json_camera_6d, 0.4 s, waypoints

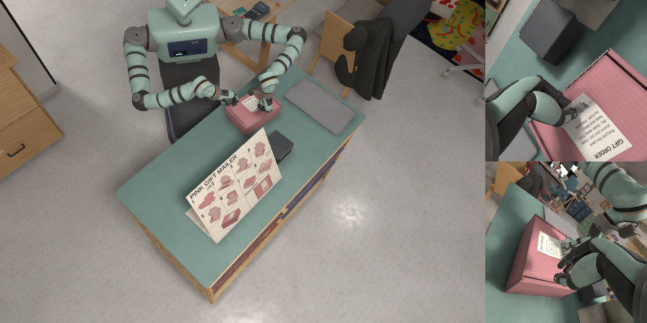R -56 -266 1570, 12 42 90, 97 -23 -2, 9, tips 13 29 104, 18 50 105, 4 50 105. L 82 -254 1621, -41 3 91, -56 -80 -23, 0, tips 12 -33 104, 17 -41 105, 3 -42 103. Base. Camera 2239, 5 -46 -89
{"right": {"position": [-0.056, -0.266, 1.570], "rotation": [-0.198, -0.875, 0.441, 0.973, -0.231, -0.021], "gripper": 0.009, "thumb": [0.013, 0.029, 0.104], "index": [0.018, 0.050, 0.105], "middle": [0.004, 0.050, 0.105]}, "left": {"position": [0.082, -0.254, 1.621], "rotation": [-0.718, 0.605, -0.344, -0.560, -0.796, -0.230], "gripper": 0.000, "thumb": [0.012, -0.033, 0.104], "index": [0.017, -0.041, 0.105], "middle": [0.003, -0.042, 0.103]}, "base": [0.000, 0.000, 0.000]}

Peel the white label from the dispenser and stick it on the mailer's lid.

{"right": {"position": [-0.049, -0.269, 1.578], "rotation": [-0.198, -0.875, 0.441, 0.973, -0.231, -0.021], "gripper": 0.009, "thumb": [0.013, 0.028, 0.104], "index": [0.018, 0.050, 0.106], "middle": [0.004, 0.050, 0.106]}, "left": {"position": [0.083, -0.254, 1.622], "rotation": [-0.718, 0.605, -0.344, -0.562, -0.796, -0.228], "gripper": 0.000, "thumb": [0.013, -0.043, 0.100], "index": [0.017, -0.035, 0.102], "middle": [0.004, -0.038, 0.101]}, "base": [0.000, 0.000, 0.001]}
